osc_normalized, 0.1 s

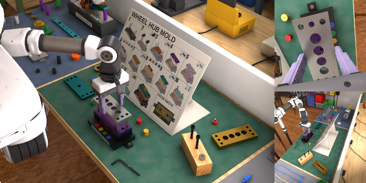R 580 112 995, 0 1 -100, -100 1 0, 58. Base. Camera 55 -709 1861, 47 61 -64, 79 -61 0

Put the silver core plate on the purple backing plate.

[0.001, 0.001, -0.016, 0.000, 0.000, 0.000, 0.13, 0.000, 0.000, 0.000]
